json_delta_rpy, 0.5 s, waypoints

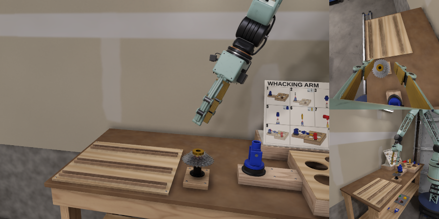R 466 557 228, -8 43 -90, 95 -25 -20, 80. Base. Camera -468 508 519, 94 19 -27, 20 -98 1

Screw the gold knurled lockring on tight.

{"done": true}
